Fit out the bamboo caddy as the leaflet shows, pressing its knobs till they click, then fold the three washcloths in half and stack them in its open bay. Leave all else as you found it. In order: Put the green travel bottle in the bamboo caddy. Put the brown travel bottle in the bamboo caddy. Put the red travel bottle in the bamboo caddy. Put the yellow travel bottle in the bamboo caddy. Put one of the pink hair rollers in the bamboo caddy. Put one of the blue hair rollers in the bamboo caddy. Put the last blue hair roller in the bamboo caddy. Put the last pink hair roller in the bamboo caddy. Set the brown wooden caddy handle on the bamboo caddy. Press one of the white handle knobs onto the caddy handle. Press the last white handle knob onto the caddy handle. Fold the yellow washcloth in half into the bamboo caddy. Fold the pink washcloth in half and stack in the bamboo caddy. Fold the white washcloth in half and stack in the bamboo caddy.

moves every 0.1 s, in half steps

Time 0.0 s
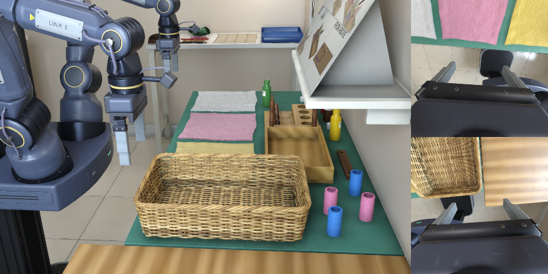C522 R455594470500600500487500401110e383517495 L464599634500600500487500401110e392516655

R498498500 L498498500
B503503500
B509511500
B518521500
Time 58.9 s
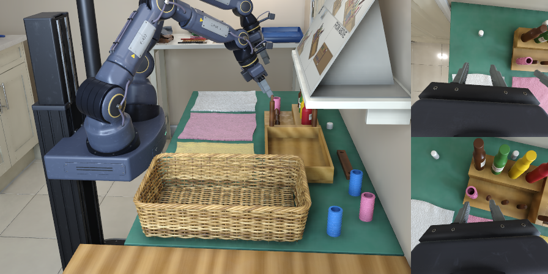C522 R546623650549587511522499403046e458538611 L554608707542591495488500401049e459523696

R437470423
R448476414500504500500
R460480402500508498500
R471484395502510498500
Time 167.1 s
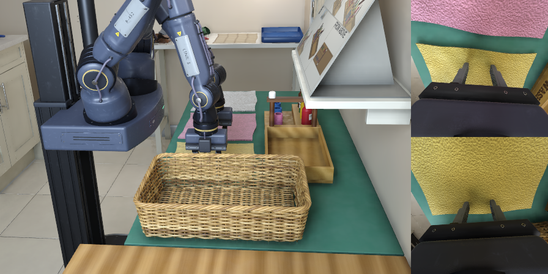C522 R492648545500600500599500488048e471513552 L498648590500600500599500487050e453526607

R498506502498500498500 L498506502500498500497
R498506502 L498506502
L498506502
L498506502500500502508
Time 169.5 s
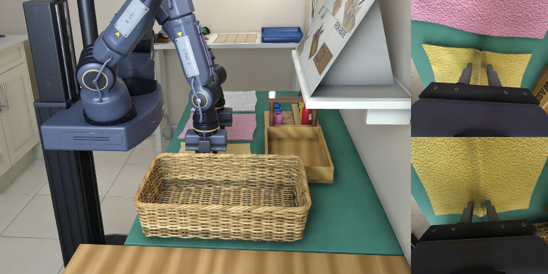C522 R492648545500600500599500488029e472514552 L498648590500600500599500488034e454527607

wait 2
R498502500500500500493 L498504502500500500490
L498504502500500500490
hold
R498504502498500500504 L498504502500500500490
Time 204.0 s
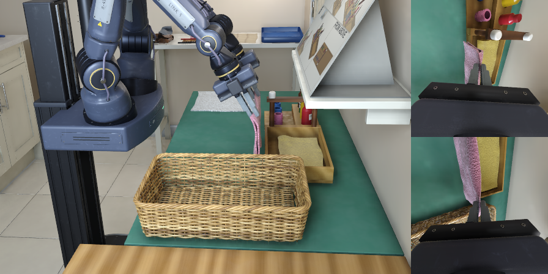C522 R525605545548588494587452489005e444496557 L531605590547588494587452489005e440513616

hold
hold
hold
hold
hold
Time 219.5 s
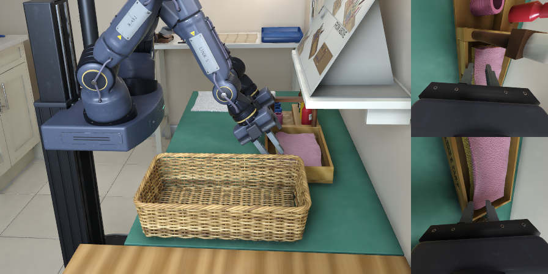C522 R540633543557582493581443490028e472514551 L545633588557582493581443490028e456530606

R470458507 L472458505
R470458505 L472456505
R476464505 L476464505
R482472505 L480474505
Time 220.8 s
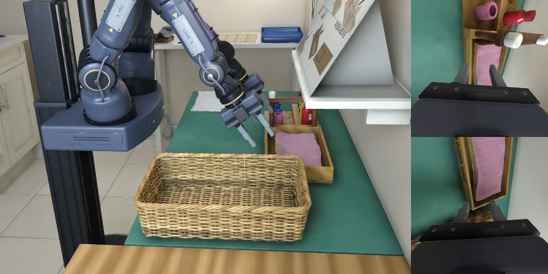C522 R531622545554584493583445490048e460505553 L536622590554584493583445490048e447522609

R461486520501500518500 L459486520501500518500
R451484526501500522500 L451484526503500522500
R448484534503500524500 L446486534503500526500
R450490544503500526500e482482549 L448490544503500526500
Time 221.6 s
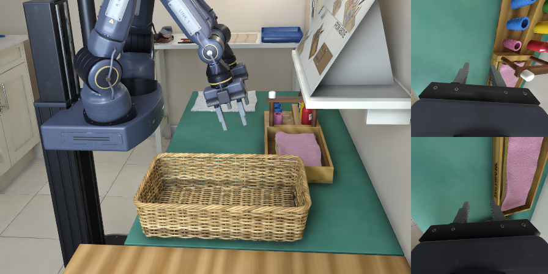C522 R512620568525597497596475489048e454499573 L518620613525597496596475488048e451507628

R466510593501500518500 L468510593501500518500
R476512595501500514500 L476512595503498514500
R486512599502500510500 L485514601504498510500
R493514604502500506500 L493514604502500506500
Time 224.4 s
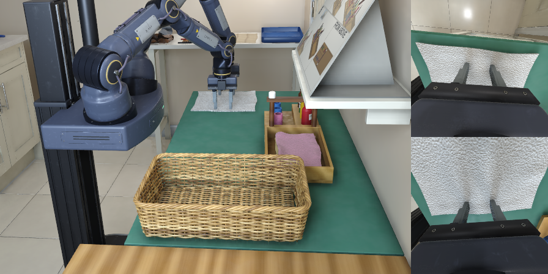C522 R508648685500600500599500489048e458547641 L514648730500600500599500489048e487520703

L500508498
R498508498
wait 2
R498508498500500500490 L498508498500500500490
R498508498500500500490 L498508498500500500490
R498508498500500500490 L498508498500500500490
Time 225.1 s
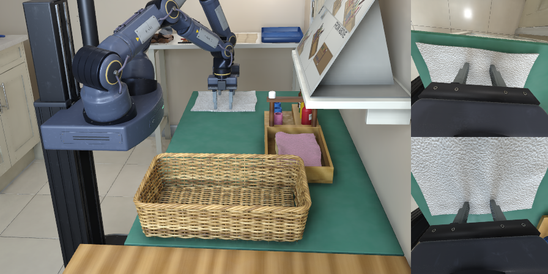C522 R508648685500600500599500489042e459547641 L514648730500600500599500489047e487521703

hold
L498508498500500500490
hold
R500508496500500500490 L498508498500500500490
R500508496500500500490 L498508498500500502490
R500508496500500500490
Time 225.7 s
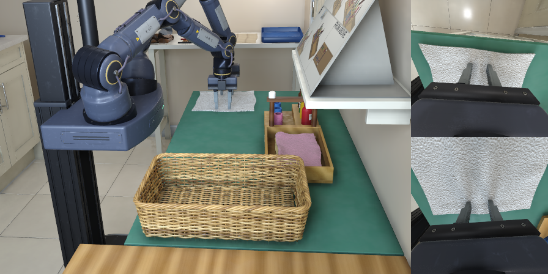C522 R508648685500600500599500489039e459548641 L514648730500600500599500489030e487521703

hold
R498508496500500498496
hold
hold
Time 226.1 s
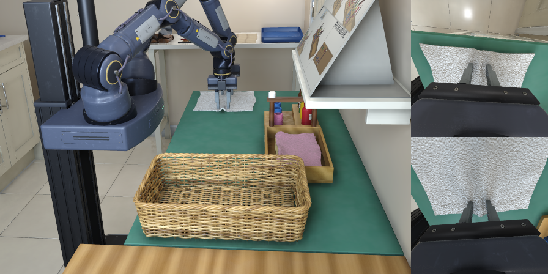C522 R508648685500600500599500489030e459547641 L514648730500600500599500489030e488521703

R498498498 L498498498500500500500
hold
L498500498500500500503
R498500498
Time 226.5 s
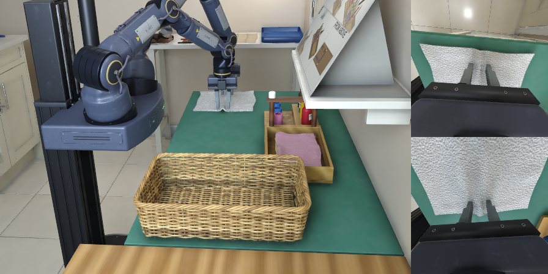C522 R508648685500600500599500489031e458547641 L514648730500600500599500489029e487521702

hold
R498502498
R498504498 L498504498500500500497
R498508498500500500492 L498506498500500500490
hold
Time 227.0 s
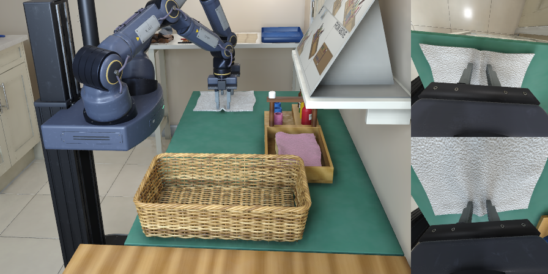C522 R508648685500600500599500489030e459547641 L514648730500600500599500489032e487521703

hold
hold
hold
hold
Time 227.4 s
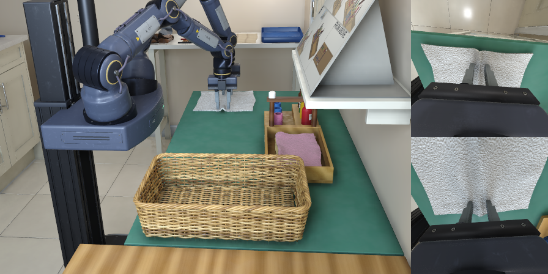C522 R508648685500600500599500489030e459547641 L514648730500600500599500488023e487521703

hold
hold
R500506498500500500493 L496506500500500500493
hold
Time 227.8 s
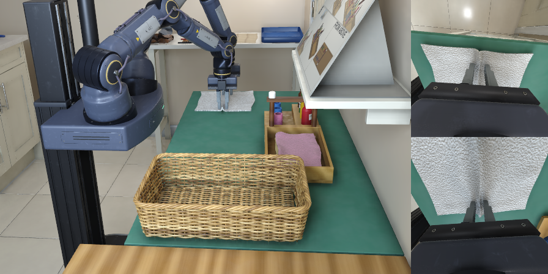C522 R508648685500600500599500489017e459547641 L514648730500600499599500488023e487521703

hold
L496506500502500500504
hold
L496506498500500502500
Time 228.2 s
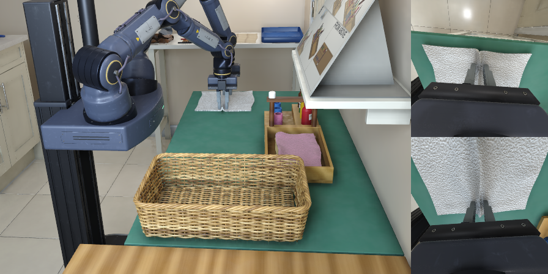C522 R508648685500600500599500489017e459548641 L514648730500600500599500488017e488521703

hold
hold
hold
R498498498 L498498498500500500500
hold
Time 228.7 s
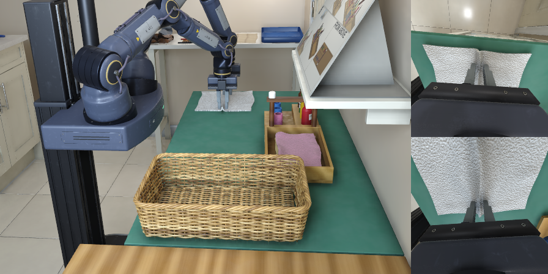C522 R508647685500600500599500489017e459547641 L514648730500600500599500488017e487521703

hold
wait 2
R498504498500500500492 L498502500500500500492
R498506498500500500492 L498504500500500500492
R500506498500500500492 L498504498500500500492
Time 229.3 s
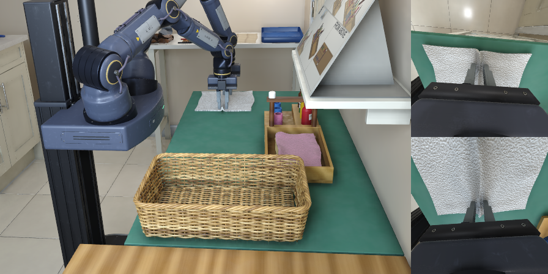C522 R508648685500600500599500489017e459547641 L514648730500600499599500488017e487521703

hold
L498504500500500500494
R498506498500500500495
hold
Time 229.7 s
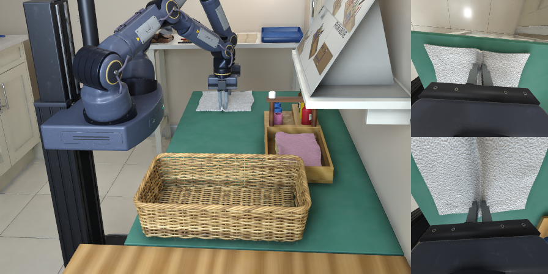C522 R508648685500600500599500489009e459548641 L515648730500600499599500488009e488521703

hold
hold
hold
hold
R498498498 L496498498502500500490
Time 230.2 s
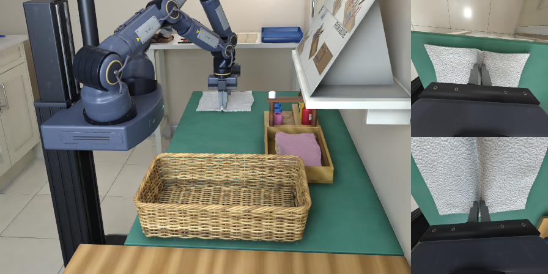C522 R508648685500600500599500489004e459548641 L515648730500600499599500488004e487521703

R498490498 L496490498
R498478498 L498478498
R496466498 L498464498
R496456498500502500500 L498454498
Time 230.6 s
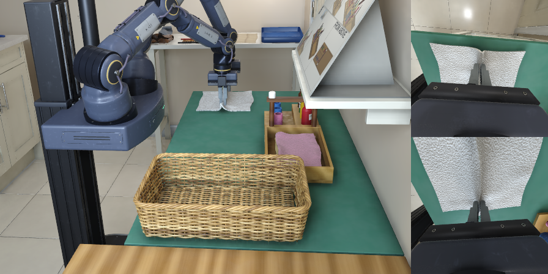C522 R508643685500600500599500489004e458545640 L514643730500600500599500488004e485518701

R498450498 L498450498502500500500
R498446498 L498448498
R498444498 L498444498
R498444498 L496442498
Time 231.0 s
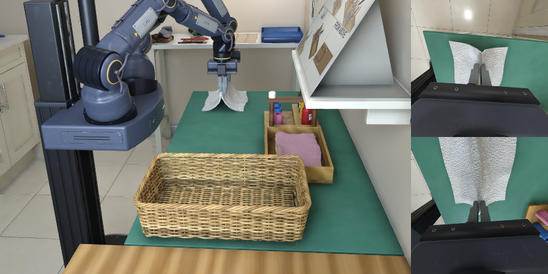C522 R508631685500600500599500488004e457538638 L514631730500600501599500488004e479511698

R498444496 L498444494
R499446484500500498500 L499448484
R501450470e483462485 L499452472500500498500
R502454454500500496500e483456479 L500454454500500496500
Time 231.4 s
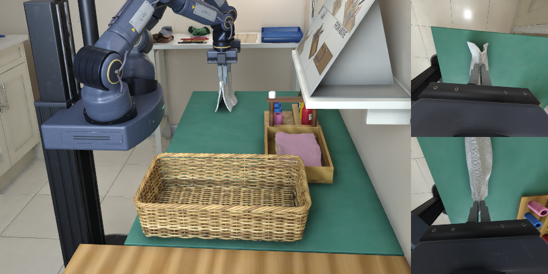C522 R509619680501600500599499488004e453528633 L515619724502600501599498488004e470503693

R503460442498500496500e485452471 L503460442500500496500
R501468430498500496500e486450465 L503468430498500496500
R502474420498500494500e484448461 L501472422498500494500
R502480410498500494500e482448457 L500480410500500494500
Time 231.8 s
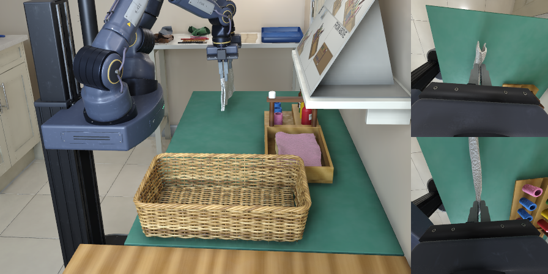C522 R509614666505600499599495488004e450520627 L515614711505600500599495488004e464499689

R500486404498500494500e484452455 L498488402500500494500
R501490398498500492500e484454453 L501492396498500492500
R501492396498500492500e486458451 L501492398498500492500
R499492396498500492500e488462451 L501492398498500492500
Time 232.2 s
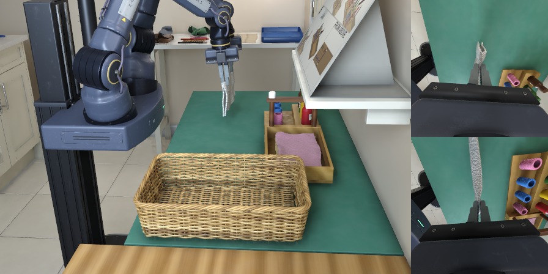C522 R510612644510600499599490489004e447509617 L516612689510600500599490488004e458496682

R501492396498502492500e488464451 L499492396498500492500
R501492398498500492500e490468452 L499492398498500492500
R501492396498500492500e492470448 L499492396498500492500
R501492396498500494500e492474446 L501492396498500492500
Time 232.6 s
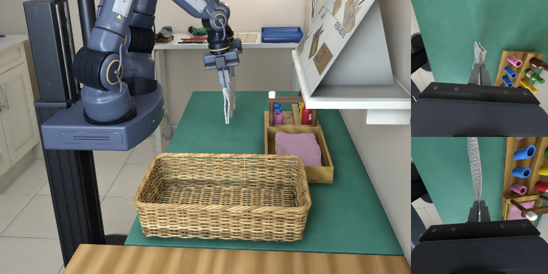C522 R510611623515599498598485488004e445502606 L516611667515599499598485488004e456494673

R501492398498500494500e492476446 L501492398498502492500
R499492396498500492500e492478444 L499492398498502492500
R498492400498500492500e492480446 L498492400498500492500
R501492396498502492500e492482444 L501494396498500492500
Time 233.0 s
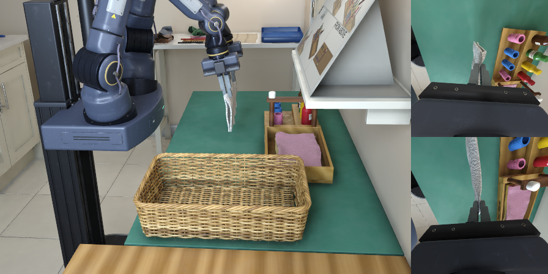C522 R510609601520598497597480489004e444497593 L516610646520598499597480488004e453494661

R501492396498502492500e495484442 L501494396498500492500
R501492398498500492500e493486440 L501492396498500492500
R499492398498500492500e493490440 L501492398498500492500
R500492400498500492500e491494442 L500492402498500492500
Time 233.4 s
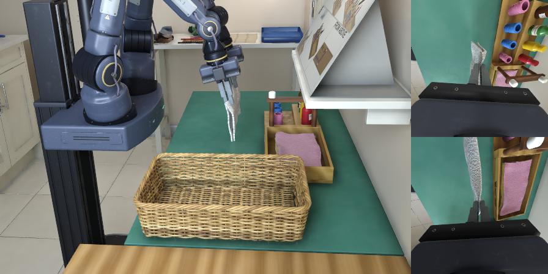C522 R510608579525597497596474488004e442494580 L516609624525597498596475488004e450497647

R504492402498500492500e493496442 L502492404498502490500
R508492410498500490500e494498448 L508494410499502488500
R516492419497500486500 L516494417497500486500
R523494427497502482500 L523492427497500484500
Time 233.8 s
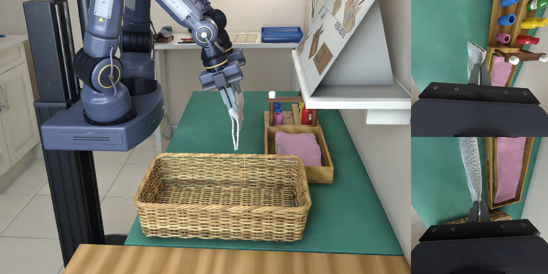C522 R513607560533594496594467489004e440494568 L518607604533594497594467489004e446501635

R529494435497502482500 L529492435497500480500
R533492443497500480500 L533494443497500478500
R536492452497500478500 L536494452497500478500
R538494464497500476500 L540494464497502478500
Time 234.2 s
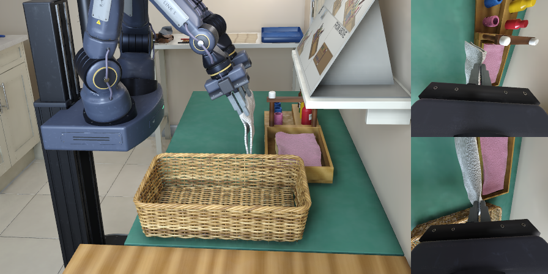C522 R520606547546588494588453489004e441495560 L526606592547588495588453489004e442507624

R539496476497500478500 L539496478497502478500
R531496487497500482500 L531496487497500482500
R520496495499500488500 L520496495499500488500
R510496500 L510498498498500492500
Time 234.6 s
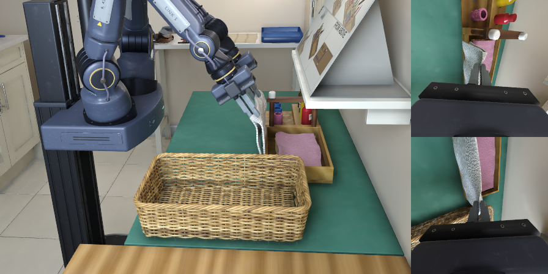C522 R526605545556583493582444490004e444496556 L532606589556583494582444490004e441511618

R504498500500500496500 L504498502
R500498502 L500498502
L500498502500500498500
hold
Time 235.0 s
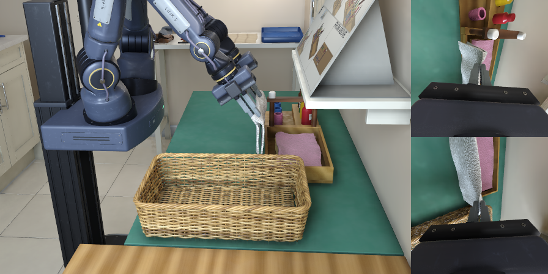C522 R527605544557582493582443490004e444496556 L532606589557582493581443490004e441511618

hold
hold
hold
hold
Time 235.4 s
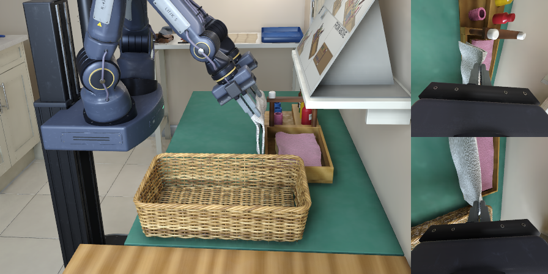C522 R527605544557582493582443490004e444496556 L532606589557582494581443490004e441512618

hold
hold
hold
hold
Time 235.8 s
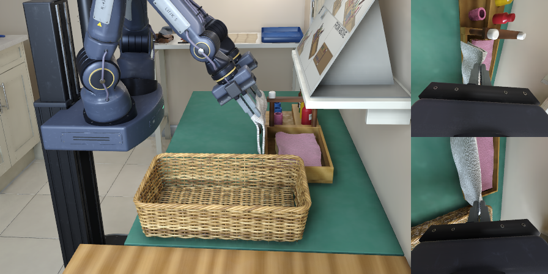C522 R527605544557582493582443490004e444496556 L532606589557582494581443490004e441511618

hold
hold
hold
hold
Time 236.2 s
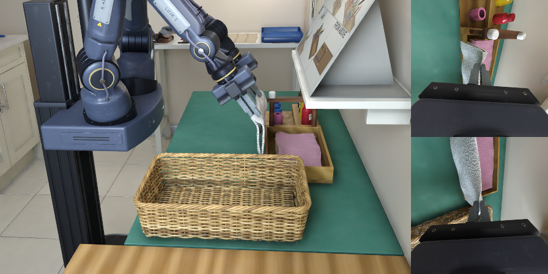C522 R527605544557582493582443490004e444496556 L532606589557582494581443490004e441511618

hold
hold
hold
hold
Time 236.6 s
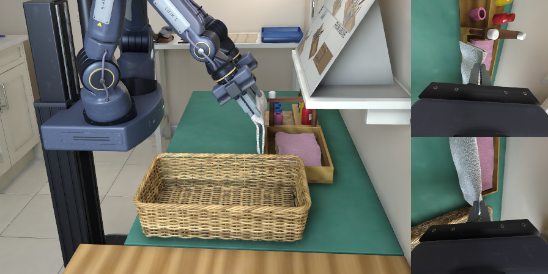C522 R527605544557582493582443490004e444496556 L532606589557582494581443490004e441511618

hold
hold
hold
hold
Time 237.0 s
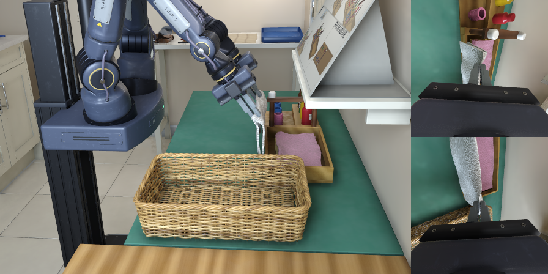C522 R527605544557582493582443490004e444496556 L532606589557582494581443490004e441511618

hold
R512498501498500492500 L510498502500500494500
R526496499499500486500 L526496501499500486500
R542496498497502480500 L542494500497500480500
